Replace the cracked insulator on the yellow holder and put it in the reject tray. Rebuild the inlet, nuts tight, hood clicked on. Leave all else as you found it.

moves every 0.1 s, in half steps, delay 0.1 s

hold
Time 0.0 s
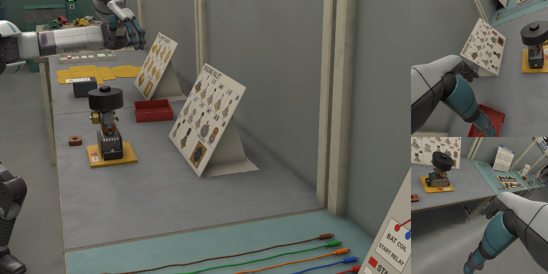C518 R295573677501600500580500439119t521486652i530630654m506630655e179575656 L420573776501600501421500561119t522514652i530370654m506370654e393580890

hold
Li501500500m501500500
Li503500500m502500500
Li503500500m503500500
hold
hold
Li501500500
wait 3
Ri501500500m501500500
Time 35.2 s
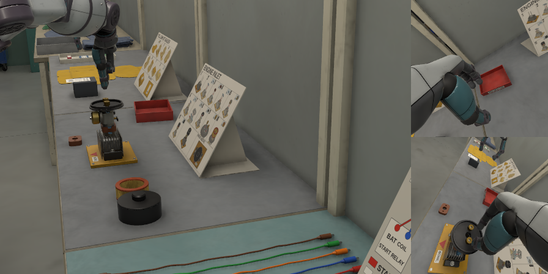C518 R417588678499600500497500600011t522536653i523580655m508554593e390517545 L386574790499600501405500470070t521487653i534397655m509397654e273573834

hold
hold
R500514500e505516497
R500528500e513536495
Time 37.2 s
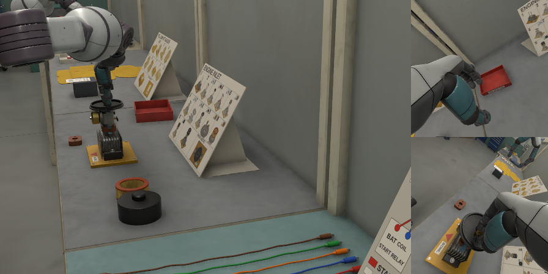C518 R417602678500600501458499591002t521542653i524575655m509554585e399535547 L386574790500600501405500470070t521487653i534397655m509397654e273573834

R502500501498392501500t502514496i503485495m500500496
R501502502498384501500t502512496i502486495m500500497
R501500504496378501500t502514496i502484495m500501498e555500624
R501500504496376501500t502515495i502483494m500501498
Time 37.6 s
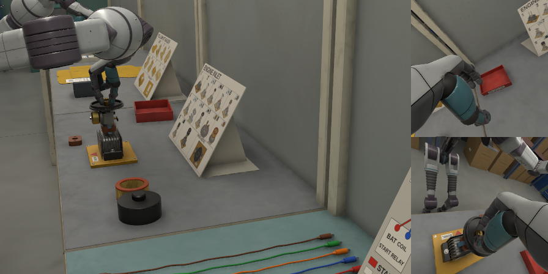C518 R417603678500600502406499534003t521542653i524575655m509554580e410540564 L386574790499600501405500470070t521487653i534397655m509397654e273574834

R501500504496376499500t502518494i503481493m500502498
R499500502496376499500m500501499e528492607
R499500502495376497500i503480493
R499498502495378497500t502520493i503479492e511480574
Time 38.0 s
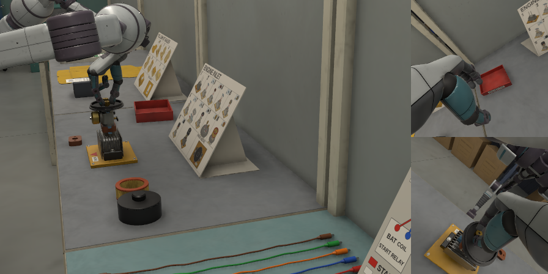C518 R417603679499600501415500448003t522542653i524575655m509556578e418540586 L386574790499600501405500470070t521487653i534397655m509397654e273573834

R498498501497380497500i504478492e497444561
R498498501497380497500e486418541
R498498501497378497500t502520493e485432520
R498498499499376496500e487462491
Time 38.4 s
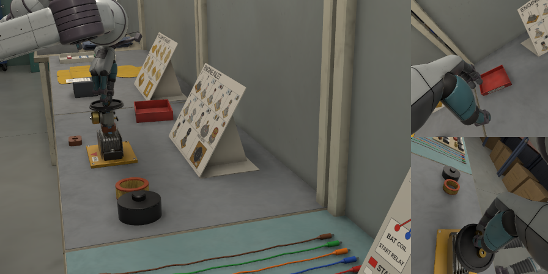C518 R416603679499600500485500401003t522542653i524575655m509556578e418531598 L386574790499600501405500470070t521487653i534397655m509397654e273574834

R499498498499376498500
R499498498501376498500e484486438
R499500498501376498500
R497500497501378498500e471498390
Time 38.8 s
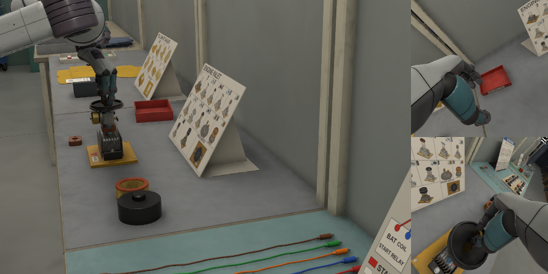C518 R416603679500600500568500427003t521542652i524575655m509556578e415526591 L386574790500600501405500470070t521487653i534397655m509397654e272573834

R499500496502382499500
R499500498504386499500e457526365
R499500498504390501500
R499500496504398501500e446544371
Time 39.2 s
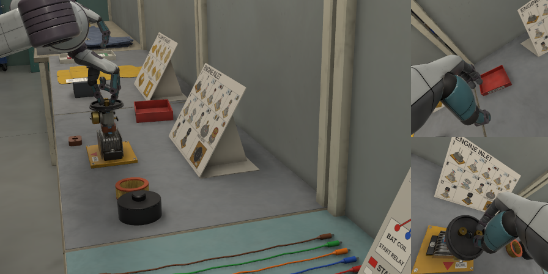C518 R416603678500600499600500502003t521542652i524575655m509556578e409528569 L386574790500600501405500470070t521487653i534397655m509397654e272573834

R499500498504406501500e446536388
R499500498504410501500t502515496i502484495e446518411
R499502498505418503500t501505499i501495499e453508430
R499500498505426503500t500499500i500501500
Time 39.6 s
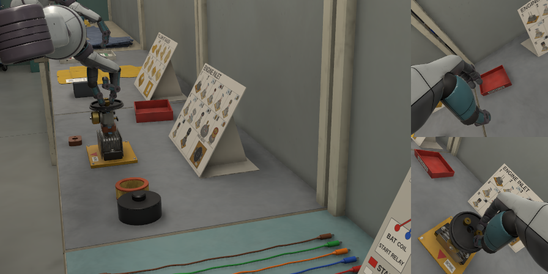C518 R417602678501600499577500564003t521542653i524575655m509556578e399533547 L386574790500600501405500470070t521487653i534397655m509397654e272573834

R501502498505432503500
R502502499504444501500t500499500e486514477
R502500501504470501500t500499500i500499500
Rt500497500i500501500
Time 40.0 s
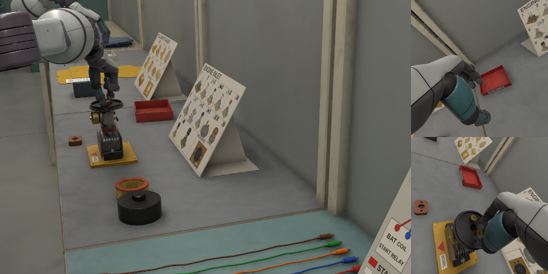C518 R417602678501600500542499591006t521540653i524578655m509556578e394536540 L386574790500600501405500470070t521487653i534397655m509397654e273573834

R500500500i500502499
hold
R500498500498514501500t500499500m500499505e504508501
R500494500498540501500t500499500i499501500m500498509e512522507
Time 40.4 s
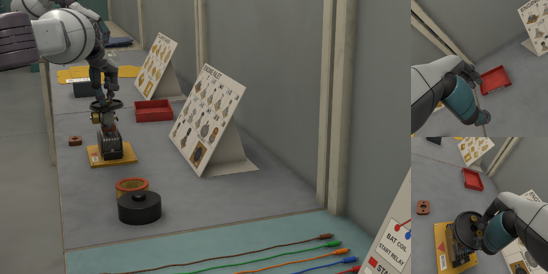C518 R417602678500600501542499591009t521538653i524579654m509556579e393536539 L386574790500600501405500470070t521487653i534397655m509397654e273573834

R498488501500562500500m500498509
R498484501500574500500t500498501m500500504
R498482501499582498500m500500503
R499482502499588498500m500500503
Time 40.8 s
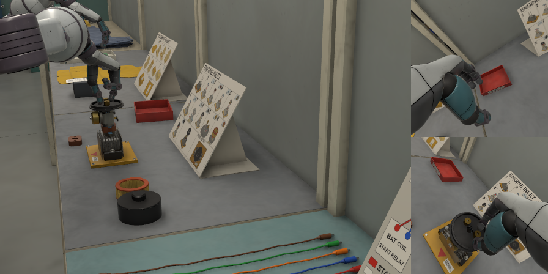C518 R417600678499600501577500563010t521536653i523580654m509554588e396537543 L386574790500600501405500470070t521487653i534397655m509397654e273573834

R499484502498592499500m500500503e543446596
R501490504498600499500m500500503e549442617
R499494504495606497500m500501502e551446633
R499496504495612497500m499501502
